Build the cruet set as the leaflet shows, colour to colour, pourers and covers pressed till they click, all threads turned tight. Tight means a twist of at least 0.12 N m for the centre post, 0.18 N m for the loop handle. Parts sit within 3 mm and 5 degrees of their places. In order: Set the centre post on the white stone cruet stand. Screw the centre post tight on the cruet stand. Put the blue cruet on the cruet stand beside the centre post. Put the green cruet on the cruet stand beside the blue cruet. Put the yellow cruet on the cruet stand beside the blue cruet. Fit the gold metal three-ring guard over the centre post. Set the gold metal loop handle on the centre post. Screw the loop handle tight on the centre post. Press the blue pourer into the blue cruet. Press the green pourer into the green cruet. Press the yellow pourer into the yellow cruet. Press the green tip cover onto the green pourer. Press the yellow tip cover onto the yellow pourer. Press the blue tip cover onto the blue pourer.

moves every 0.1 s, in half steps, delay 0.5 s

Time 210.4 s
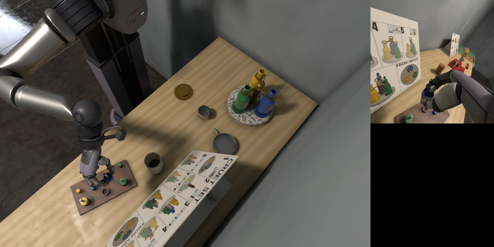C565 R452669289532593485457500410019t513524604i520555605m504555605r492537547e379638347

R583444525500450500500
R583442525501450498500
R581442524501450498500t501514496
R579440523499452497500t501515495i499493498
R571442521498458499500
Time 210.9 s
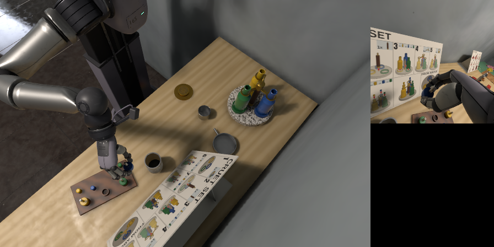C565 R468658294535594497490500400019t513524604i520555605m504555605r492537547e384630340

R558450518498470499500
R542462514500482500500
hold
R511488506
hold
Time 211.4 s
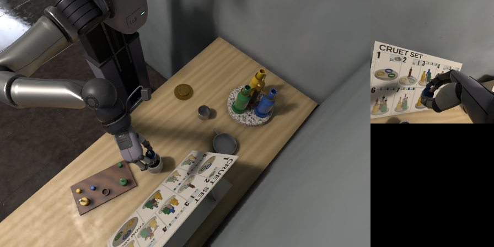C565 R484647298535593509524500403019t513524604i520555605m504556605r492537547e391619334

hold
hold
hold
B500500507
B500500521
